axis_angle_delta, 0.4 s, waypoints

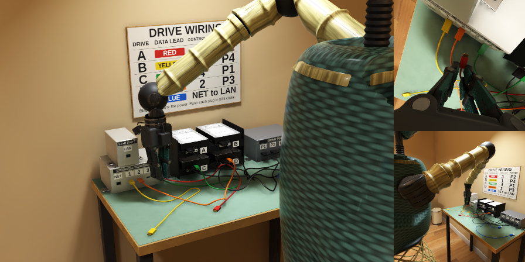R 698 115 76, -5 -1 -100, 15 -99 0, 13. Base. Camera -493 692 619, 82 -49 -30, -52 -85 -3

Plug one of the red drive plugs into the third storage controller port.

position: 2.6 0.8 -2.5; rotation: -0.01 -0.04 -1.00 14.0; gripper: 0.8
base: 0.0 0.0 0.0
